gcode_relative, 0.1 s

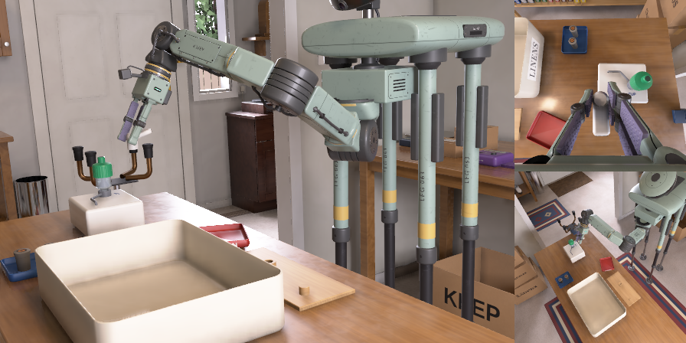R 692 -287 230, 47 -10 -88, -22 -98 0, 24. Base. Camera 1446 932 426, -67 -71 -20, -72 69 -5

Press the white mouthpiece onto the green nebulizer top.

G91 G1 X-1.4 Y-21.0 Z0.4 A0.2 B0.1 C-0.2 S15.4
